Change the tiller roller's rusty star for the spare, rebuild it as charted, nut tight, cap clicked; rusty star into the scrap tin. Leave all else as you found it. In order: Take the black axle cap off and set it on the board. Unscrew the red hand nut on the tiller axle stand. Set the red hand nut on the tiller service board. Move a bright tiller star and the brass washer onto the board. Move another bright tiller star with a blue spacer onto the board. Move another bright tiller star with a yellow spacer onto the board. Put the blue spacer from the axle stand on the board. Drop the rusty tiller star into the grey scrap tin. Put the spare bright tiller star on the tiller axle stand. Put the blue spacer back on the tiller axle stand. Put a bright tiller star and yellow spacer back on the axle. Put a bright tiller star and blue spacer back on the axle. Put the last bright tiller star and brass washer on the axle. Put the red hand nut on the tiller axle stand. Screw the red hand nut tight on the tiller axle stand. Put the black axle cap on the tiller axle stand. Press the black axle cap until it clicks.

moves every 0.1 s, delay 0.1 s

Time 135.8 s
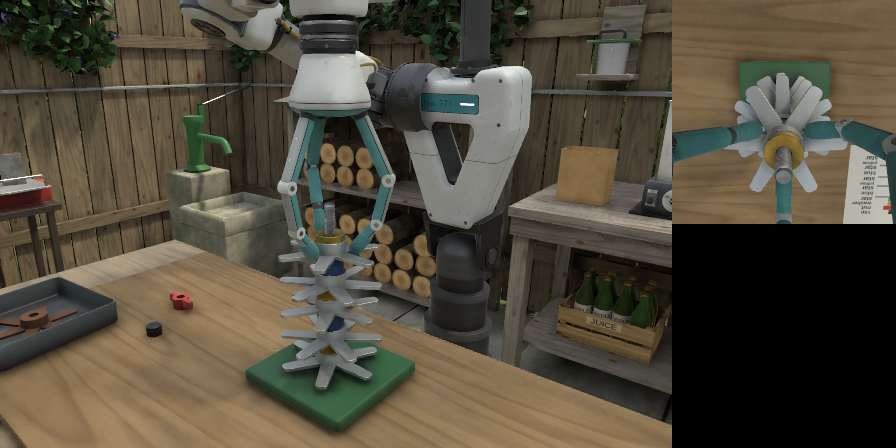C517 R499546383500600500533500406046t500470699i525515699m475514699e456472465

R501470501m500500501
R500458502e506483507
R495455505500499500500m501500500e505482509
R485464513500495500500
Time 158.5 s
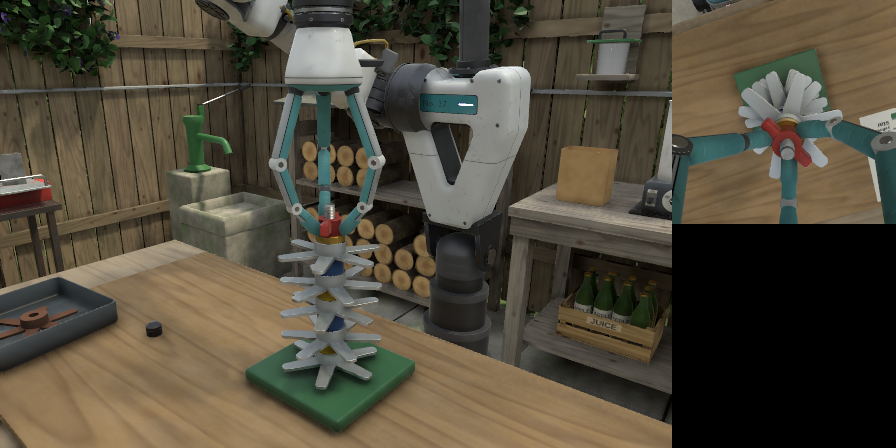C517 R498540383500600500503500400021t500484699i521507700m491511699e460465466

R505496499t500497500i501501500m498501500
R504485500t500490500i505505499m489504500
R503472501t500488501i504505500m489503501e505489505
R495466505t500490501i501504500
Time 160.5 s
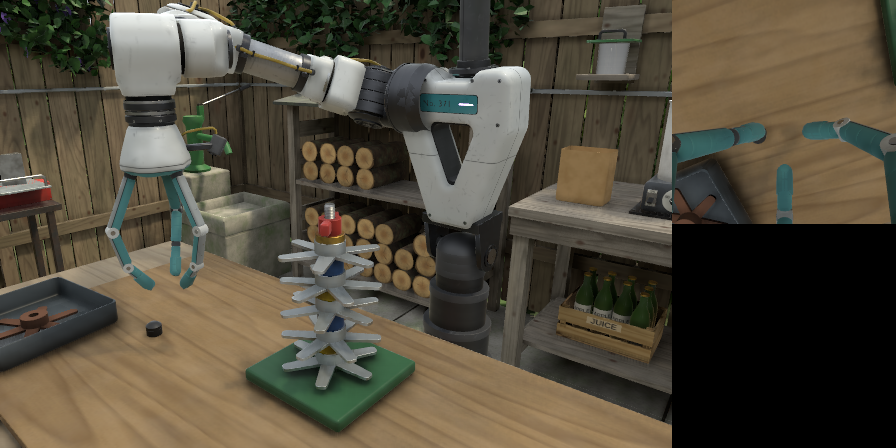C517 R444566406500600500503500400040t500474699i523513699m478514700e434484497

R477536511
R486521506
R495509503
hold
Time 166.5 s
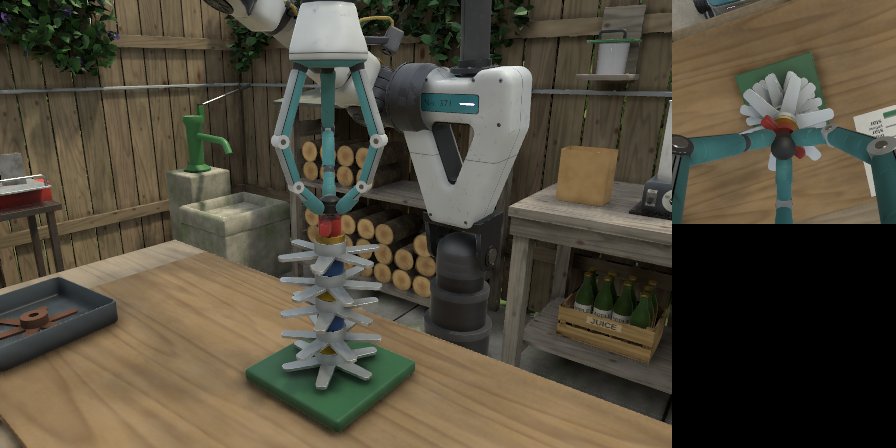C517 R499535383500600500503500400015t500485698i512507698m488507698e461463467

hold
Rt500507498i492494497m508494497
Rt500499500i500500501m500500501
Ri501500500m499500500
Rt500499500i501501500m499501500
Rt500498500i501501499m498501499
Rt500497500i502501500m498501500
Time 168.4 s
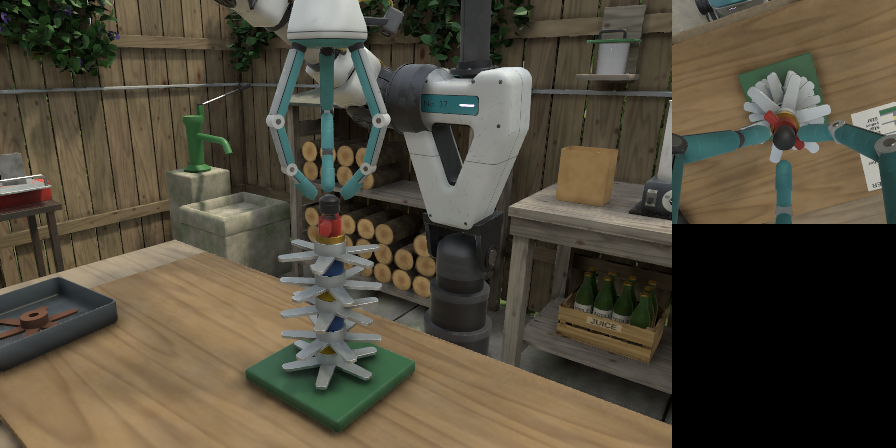C517 R499530384500600500503500400030t500479700i519511699m482510699e462461467

Rt500503500i498499500m502499500
Rt500505500i496498500m504498500
Rt500505500
Rt500505500i496498500m504498500
Rt500505500i496498500m504498500
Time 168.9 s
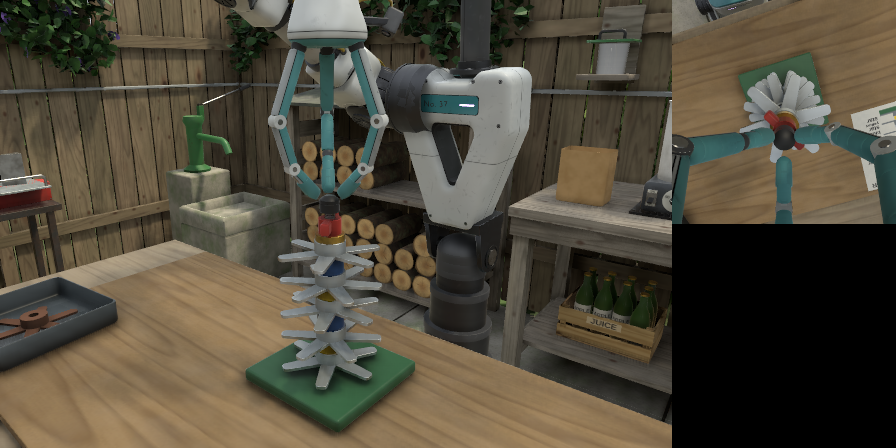C517 R499530384500600500503500400021t500484700i515509699m485509699e462461467

Rt500505500i496498500m504498500
Rt500505500i496498500m504498500
Rt500505500i496498500m504498500
Rt500505500i496498500m504498500
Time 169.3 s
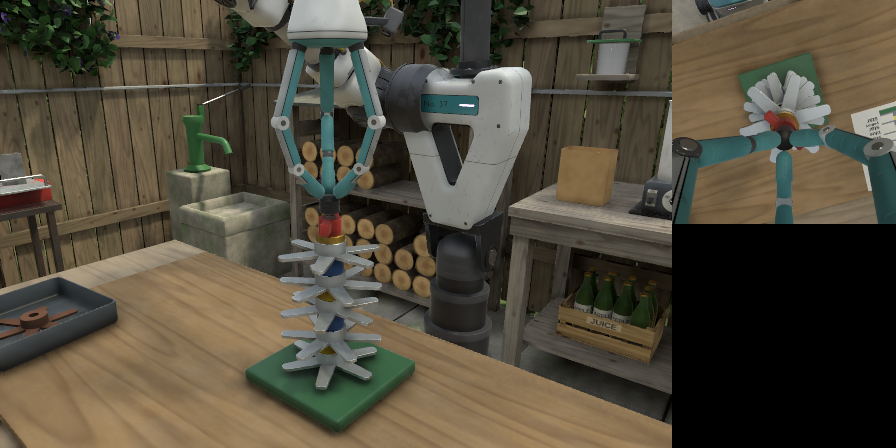C517 R499530384500600500503500400009t500491700i510506699m490506699e462461467

Rt500505500i496498500m504498500
Rt500504500i496498500m504498500
Rt500501500i496497500m504497500
Ri500499500m504497500
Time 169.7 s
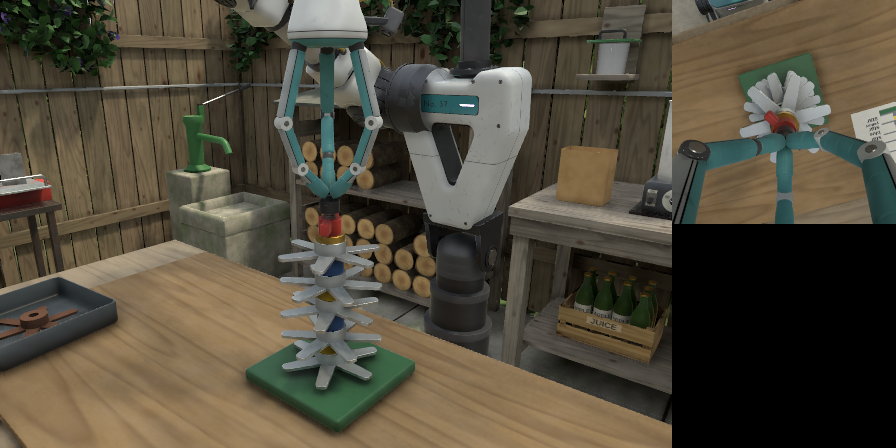C517 R499530384500600500503500400001t500495700i507505700m494504700e462461467

Rt500507497i493495497m507495497
Rt500509497i491495496m508495496
R502502500t500509497
R502504500m508495496
R501507500
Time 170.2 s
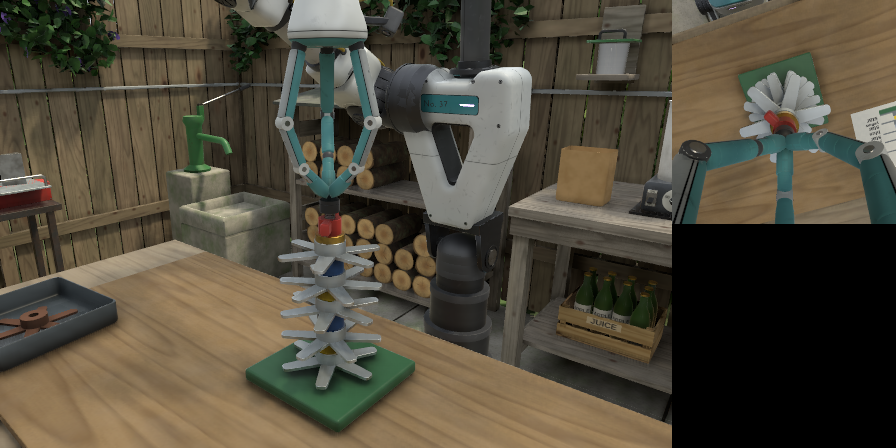C517 R499530384500600500503500400000t500496699i505504699m495504699e462461467

R501510500
R501513500
R502515500t500507498i491493497m510493496
R502517500t500508497i490492496m511492495
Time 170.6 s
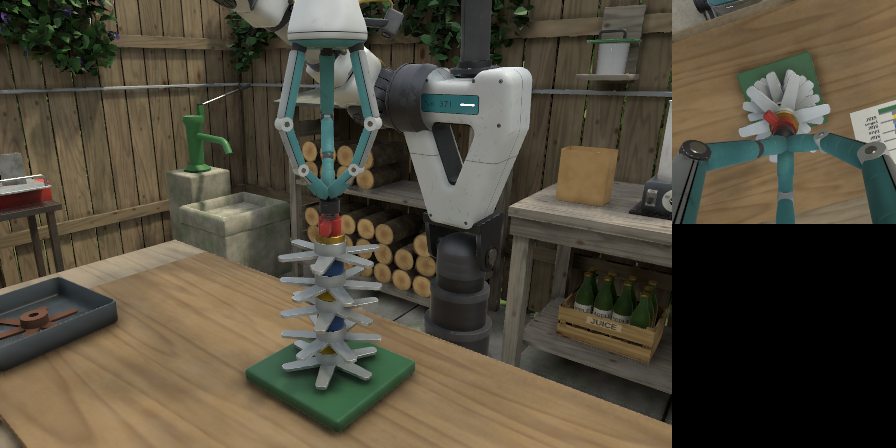C517 R499530383500600499503499400000t500498698i504505698m495505699e462461467

R501519500t500505499i493493498m508493497
Rm508493496
R502519500
hold
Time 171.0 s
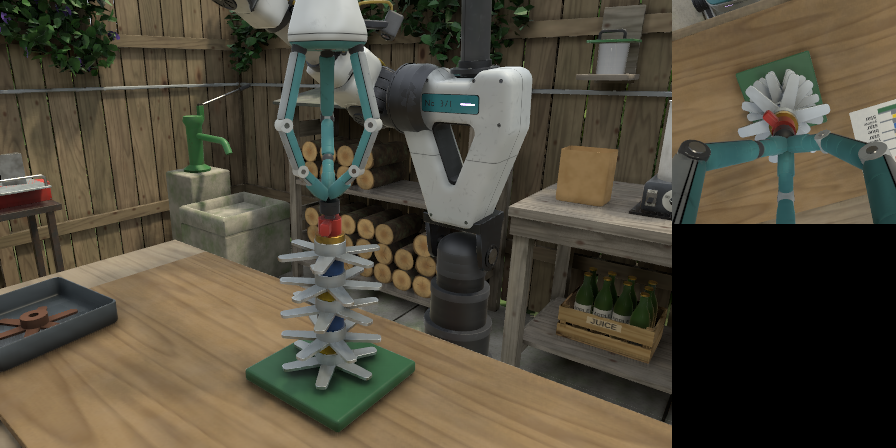C517 R499530383500600498503498400000t500498698i504505698m495505699e462462467

hold
R502508500t500502500i496495499m505495498
R502498500t500487502i509502501m493502500
R502486500t500471502i522510502m479510500
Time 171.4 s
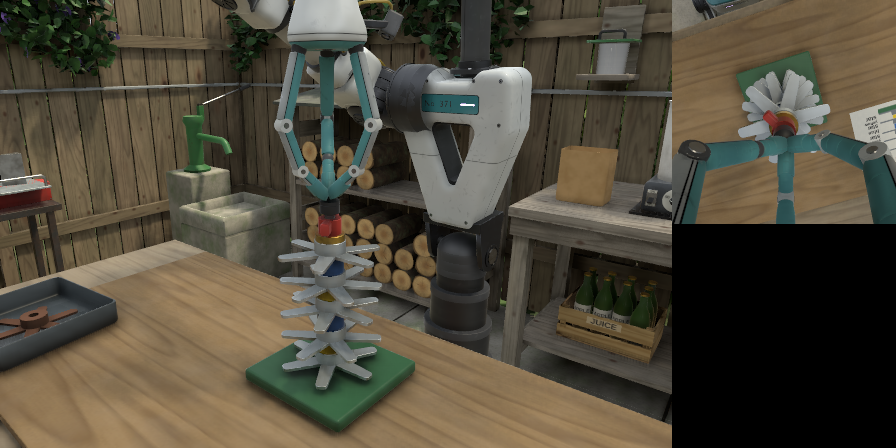C517 R499530383500600499503499400000t500498698i504505698m495505699e462462467

R503473503t500467502i526513502m475513501e506488505
R504463508t500478500e507483509
R504463514t500492500
R506472526
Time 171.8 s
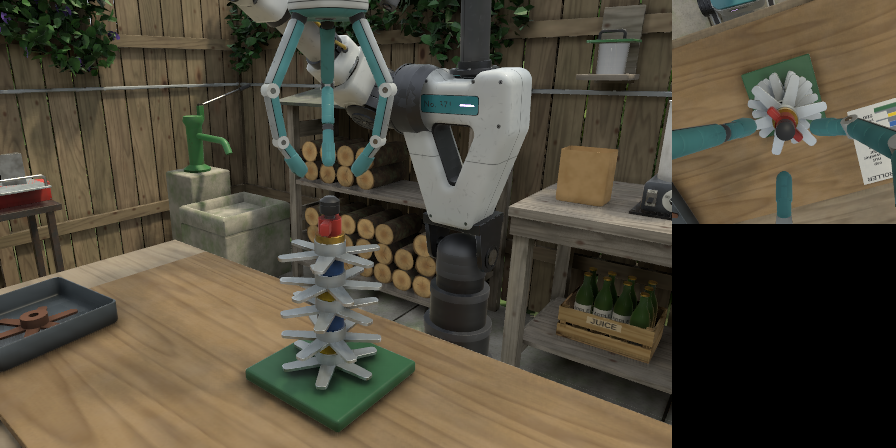C517 R499521384500600500503500400058t500464700i530517700m470518700e464459468

R508481537
R510489548
R510492551e485488538
R510495547
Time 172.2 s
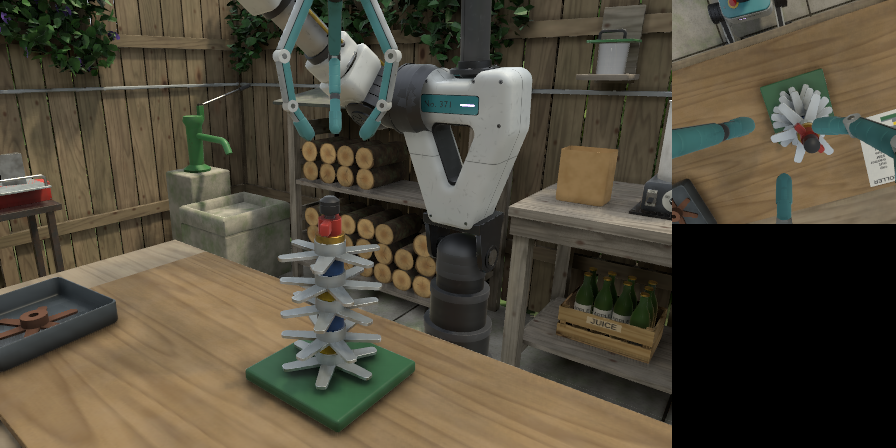C517 R502515398500600500503500400060t500463700i531518700m469518700e461454477

R509496538
R506498523
hold
hold
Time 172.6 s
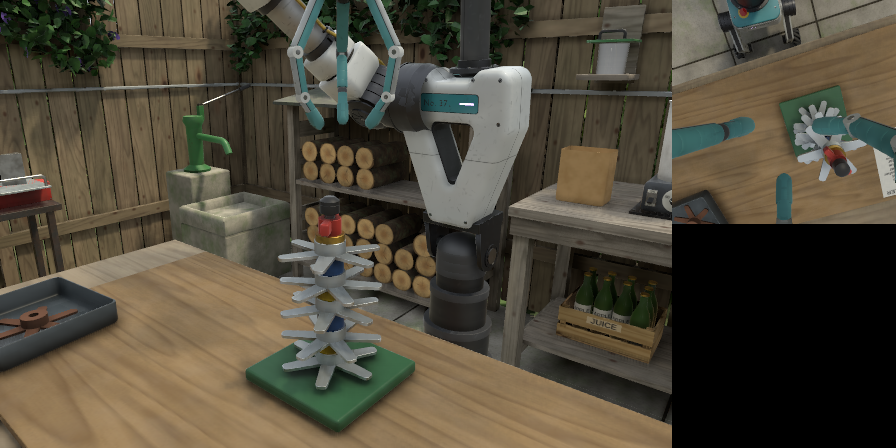C517 R504514411500600499503499400060t500463700i531518700m469518700e457451488

hold
hold
hold
hold
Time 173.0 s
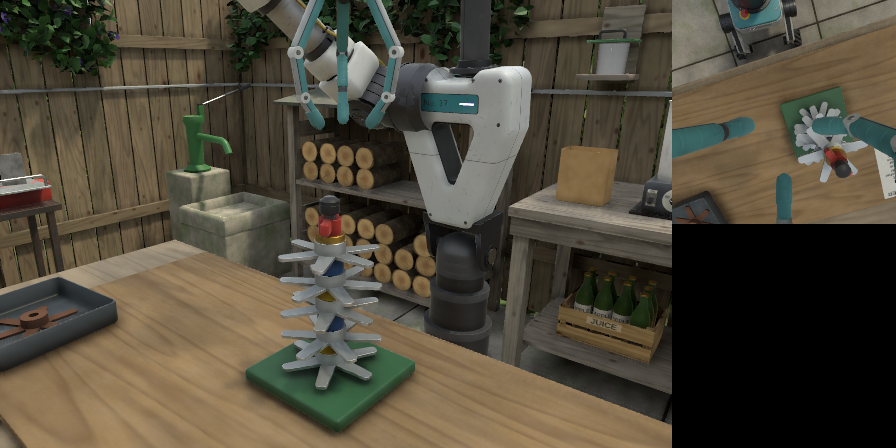C517 R504514411500600500503500400060t500463700i531518700m469518700e457451488

hold
hold
hold
hold
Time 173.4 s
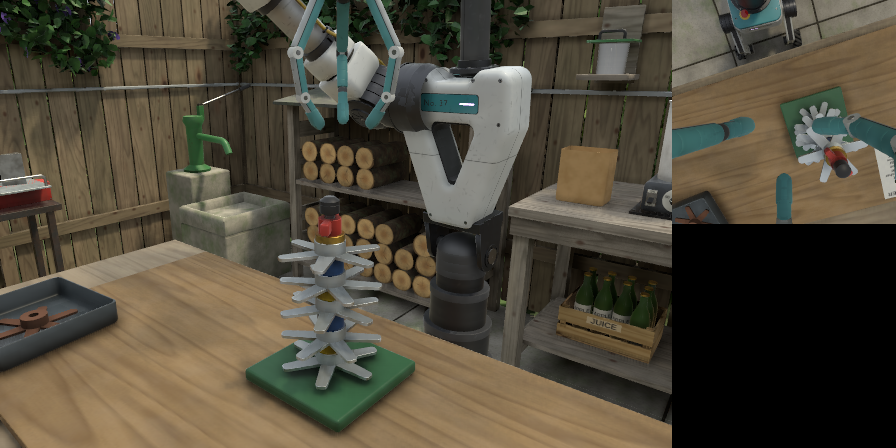C517 R504514411500600500503500400060t500463700i531518700m469518700e457451488

hold
hold
hold
hold
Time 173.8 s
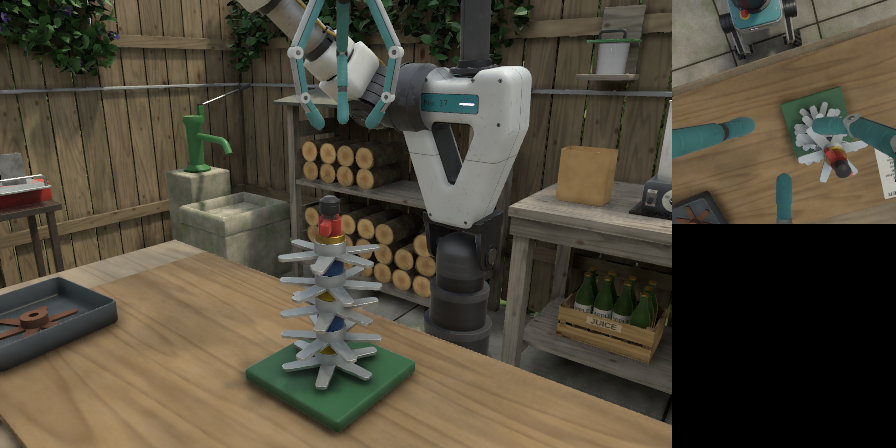C517 R504514411500600500503500400060t500463700i531518700m469518700e457451488

done
